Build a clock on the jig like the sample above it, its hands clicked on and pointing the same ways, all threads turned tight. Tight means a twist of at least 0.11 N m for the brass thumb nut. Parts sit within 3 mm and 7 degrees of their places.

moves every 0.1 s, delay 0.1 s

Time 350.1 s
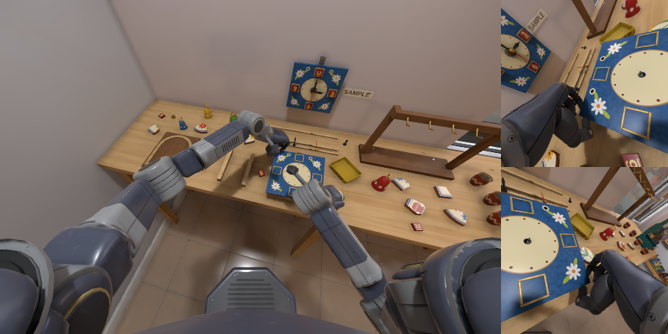C555 R561651317502600501587498549012t516528607i518564608m507545563r489543556l478542551e579628243 L529651373501600502413502450010t517471607i518437608m506455563r490457556l478458551e447597309 E500555

hold
Rt504509496i502491496 Lt503492497i501510496
hold
hold
hold
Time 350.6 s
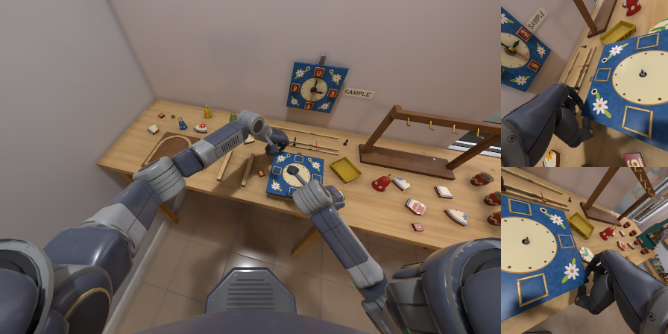C555 R561650317502600502587498549010t518529607i518562607m507545563r489543556l478542551e579628243 L528649374502600502413503450008t518470607i518439608m506455563r490457556l478458551e447597309 E500555

hold
R498499500499500501500 L502499496499500500500
R499499500498499502500 L502501496498500501500
R499500500498499502500 L502502496497500502500
R499501500 L502503496
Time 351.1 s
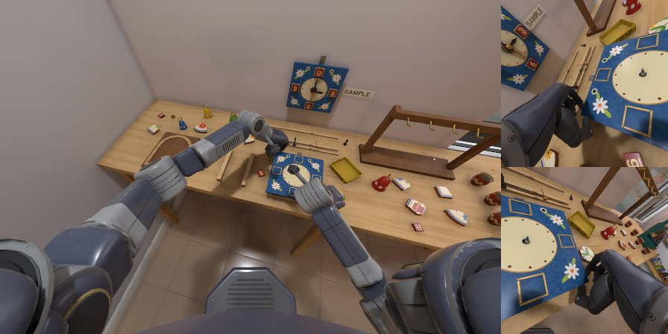C555 R561651317500600499587501549010t518529607i518562607m507545563r489543556l478542551e578629243 L528650373500600500414500450008t518470607i518439608m506455563r490457556l478458551e448596309 E500555

R499503500 L502504496
R499504500 L502504496
R498503500 L502502496
R498501500 L502501496
L502499496
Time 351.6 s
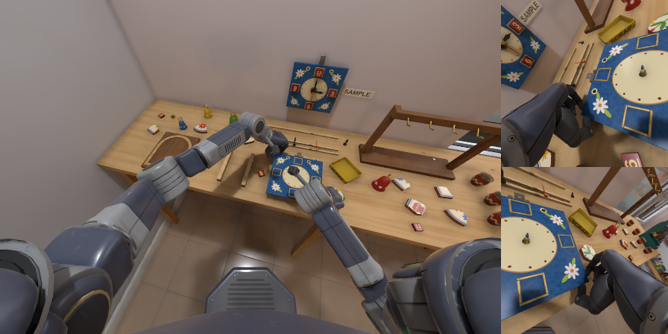C555 R561653317500600499587501549010t518529607i518562607m507545563r489543556l478542551e579628242 L528653373499600499414499450007t518470607i518439608m506455563r490457556l478458551e449596309 E500555

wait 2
Rt501504498i500495498 Lt501496498i501505498
Rt501500500i500499500 Lt500501500i500501500
Rt500498500i500501500 Lt500502500i500499500
Rt500497500i500502500 Lt500503500i500498499
Rt500496500i500503499 Lt501504501i500497499
Rt500492499i500508499m500499503r500499502l500499502 Lt500507500i499491499m500501503r500501502l500501501
Rt499490499i499513499m500499506r500498506l500500503 Lt498513500i498485499m500500506r500503503l501503503
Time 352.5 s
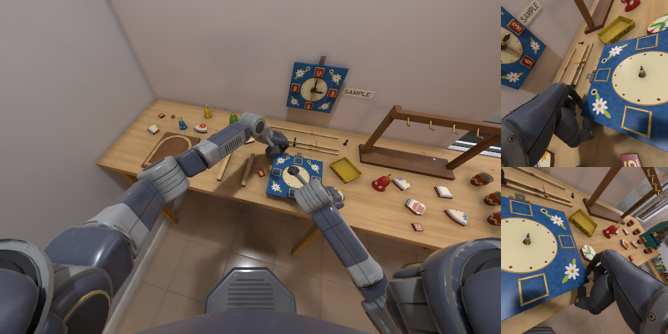C555 R561652317499600499587501550016t518525608i518566608m507545563r489543556l478542551e579628243 L529652373500600499414499450014t517474608i518435608m506455563r490457556l478458551e449597309 E500555

Rt498492499l500499503 Lt497513499i498487499m500500506r500501505l500501504
Rt499497499i499505500m500500506r501498504l501497504 Lt499505499i499494500m500500506r500501503l500501503
Rt499500500m500499505r500500504l501498504 Lt500499498m500501505r500500502l500500506
Rm500499505r500500504l500500502 Lt501497499i500502500m500501504r500499504
Rl501500502 Lr500500504
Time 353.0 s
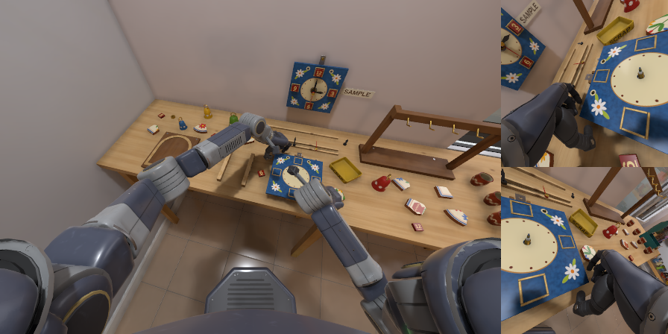C555 R561652317499600499587501550029t516517607i517577607m507544571r490540562l478539556e579628243 L529652373500600499413499450030t516485607i516422607m506456571r490459561l478460556e449597309 E500555

Rr500500502 Li500501500
Rl500500502 Lm500500501
Rl500500502 L499498499r500501501
Rl500500501 L499496499
R500498499 L499493499r500501501
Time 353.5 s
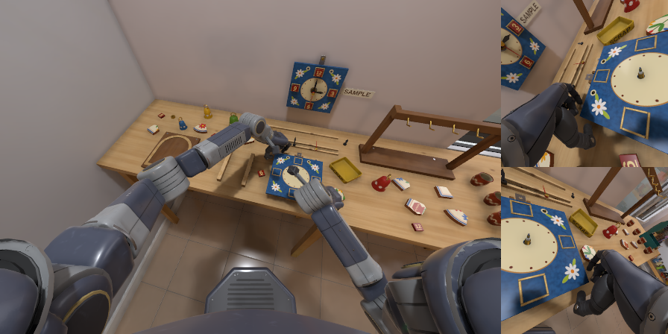C555 R561652317499600499587501550028t516517607i516577607m507543574r490540566l479539560e579628243 L529652373500600499413499450028t516483606i516424607m506457574r490460565l478460559e449596309 E500555

R500497499 L499490499r500500501
R499494499 L493488496500498499500
R499490499 L481490491499495498500
R496488504500498500500 L469491486499492497500
R490489512500494500500 L461490483498490496500e459514483
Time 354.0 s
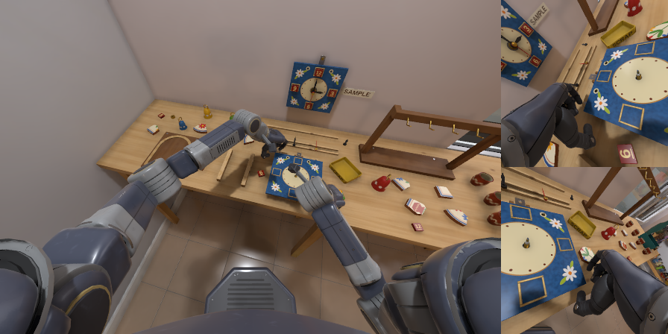C555 R561649318499600499586501551028t516517607i516577607m507543574r490540566l479539559e574630244 L521647370502600499417501444028t516483606i516424607m506457574r490460566l478460559e439599306 E500555

R485492518500491499500t501505500i500495501 L459489483498490496500
R484492522500490499500e504498527 L463490484498491497500
R484491524501489500500t501505500i500495500e520492537 L467491485498492497500
R482489528501487501500t500499500i500499500 L466491484498491497500
R478487533501485501500t500501499i501497499m500500499r500500499l500500499 L459489482498489496500
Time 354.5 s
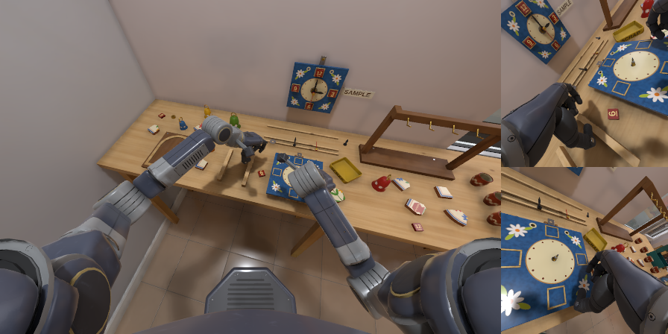C555 R552644331500600498574501567021t517522607i517572608m507543574r490540566l479539559e576628259 L502641361510599497429505430028t516483606i516424607m506457574r490460566l478460559e421608293 E500555

R473484537501483500500t500501500i500499500m499500500r500500501l501500500 L453487480497488496500e473514465
R471483539501482500500t500501499i501496499r500500499 L450487478497488496500e476513462
R472483539500482500500t501501500i499500500m500500501r500500501l500500501 L450487478497488496500e481513460
R473484539500482501500i500501500 L451487479497488495500e486513460
R473484539501482501500 L452487479498488495500e490512460
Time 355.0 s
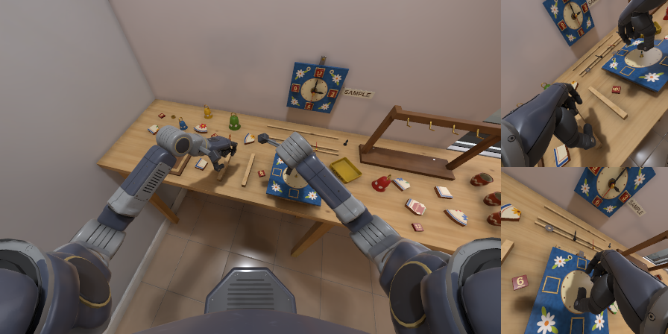C555 R537635353500600498548501588019t517523606i517570607m506543574r490540566l479539560e579617284 L476634350520598496448507415028t516483606i516424607m506457574r490460566l478460559e410616271 E500555

R474485539501482501500 L452487478498488496500
R477487537501482501500t499500500 L451487478497488496500
R482492533501482500500 L451488478497488496500
R487500532501482500500 L452488479497488496500
R492511536501482501500e500487512 L454488479497489496500e499501475
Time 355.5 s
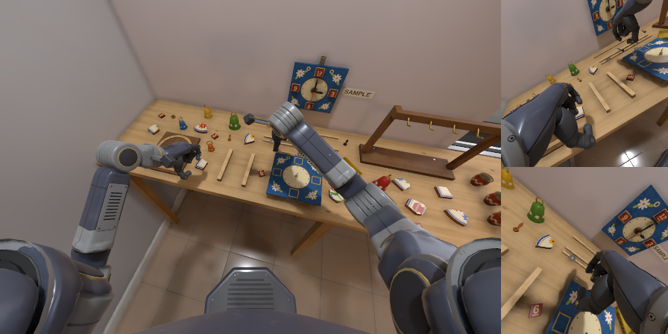C555 R525630373500600499516501599019t517524606i517571607m506543575r490540567l478539560e576606298 L449627339529596499471508405028t516483606i516424607m506457574r490460566l478460559e411621251 E500555

R498521539501482501500e501489509 L459489481497490496500e498499479
R505531537501482500500e500494505 L467491485498491497500e499499485
R509535533501483500500e499497503 L477494490499494498500
R510533528501485500500e497496504 L489497494499498499500
R510528522502487500500
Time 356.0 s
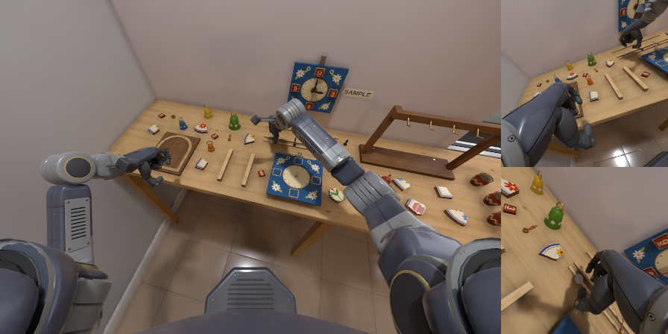C555 R525645392500600499483501599019t517524606i517571607m506543575r490540567l478539560e574601303 L434623332535594501484506401028t516483606i516424607m506457574r490460566l478460559e410622243 E500555

R509522515502490500500
R507515509501494500500
R504507504
hold
hold
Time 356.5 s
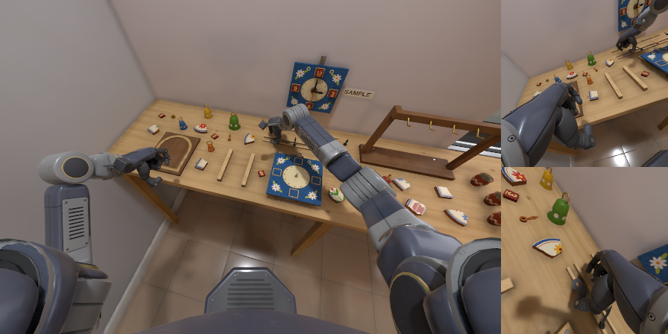C555 R527652398500600500474500596019t517524606i517571607m506543575r490540567l478539560e573601304 L434623332534594500484506401028t516483606i516424607m506457574r490460566l478460559e410621243 E500555

hold
hold
R502500498
hold
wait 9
R500506498
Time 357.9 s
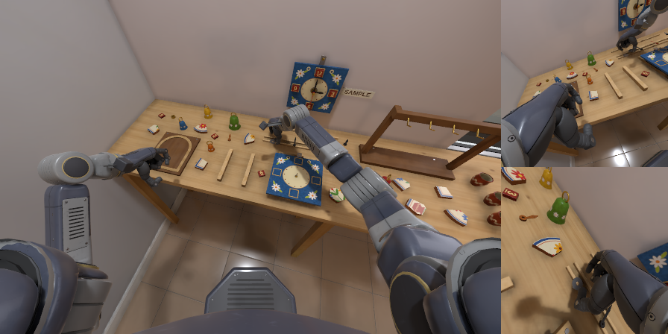C555 R528652397500600500474500596019t517524606i517571607m506543575r490540567l478539560e573601303 L434623332534594500484506401028t516483606i516424607m506457574r490460566l478460559e410621243 E500555

R500513497
R500515498500499500500
R501512499
R501507498
hold
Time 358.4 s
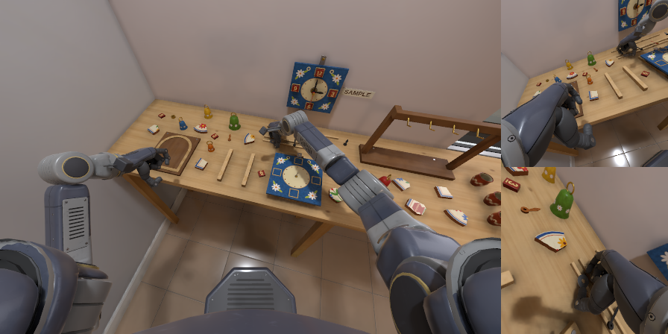C555 R528658397500600500473500596019t517524606i517571607m506543575r490540567l478539560e572602303 L434623332534594500484506401028t516483606i516424607m506457574r490460566l478460559e410621243 E500555

hold
hold
Rt501505500i500495500
hold
hold
Ri500495500
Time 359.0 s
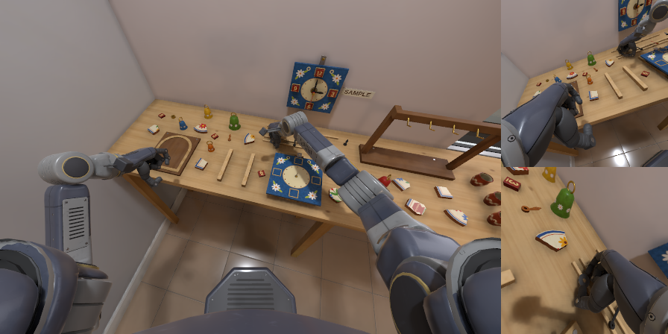C555 R528658397500600500473500596012t517528606i517567607m506543575r490540567l478539560e572603302 L434623332534594500484506401028t516483606i516424607m506457574r490460566l478460559e410621243 E500555

hold
Ri500498500
Rt500500499i500499499m500500499r500500499l501500499
Rt500502499i501498499m500500497r500500497l501500497
hold
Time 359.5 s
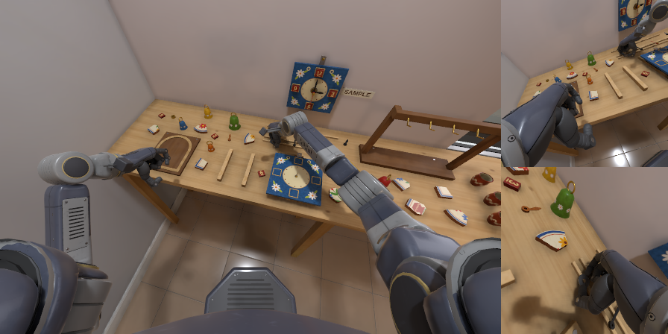C555 R528658397500600500473500596011t517528606i518564607m506543573r490540566l479539559e572603302 L434623332534594500484506401028t516483606i516424607m506457574r490460566l478460559e410621243 E500555

Rt500504499i500496499m500500497r500500497l501500497
Ri500496499m500500497r500500497l501500497
Ri500495499m500500497r500500497
Rm500500497r500500497l500500498
R500499499m500500497r500500497l500501498
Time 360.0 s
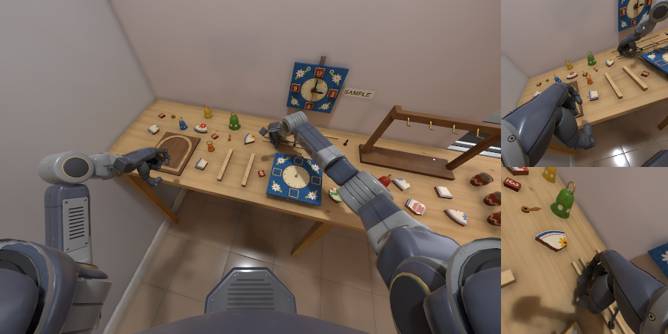C555 R528658397500600500473500596011t518529606i517564608m506543569r490540561l479539555e572603302 L434623332534594500484506401028t516483606i516424607m506457574r490460566l478460559e410621243 E500555

R500498499
R500495499m500500497r500501498
R501492499m500501498l500501499
R501489499
R501487499
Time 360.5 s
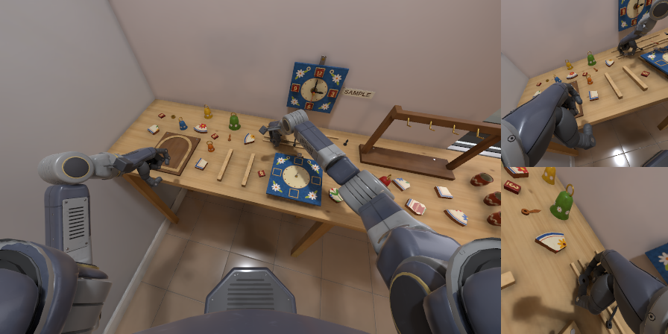C555 R527655397500600500473500596011t518529606i517564609m506544565r490541558l479541552e572602303 L434623332534594500484506401028t516483606i516424607m506457574r490460566l478460559e410621243 E500555

R502483497i501495497r500501499
R503479492
R506479481e517503492
R511483467e523511481
R515487458e524518472 L501499499
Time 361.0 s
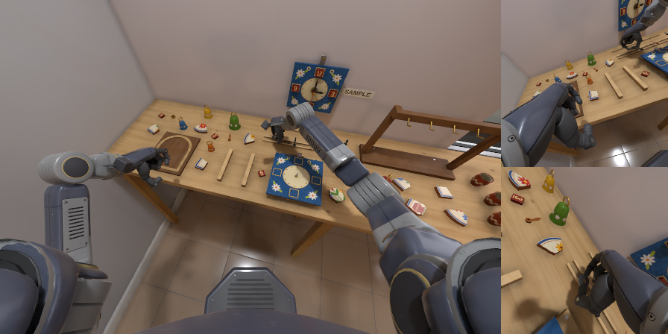C555 R529646391500600500473500596011t518529607i518564608m506544565r490541558l479541552e577602301 L434623332534594500484506401028t516483606i516424607m506457574r490460566l478460559e410621243 E500555

R517491453e521520467
R517493452e518520464
R517493452e514520463
R517493451e510519462
R517493452499500500500
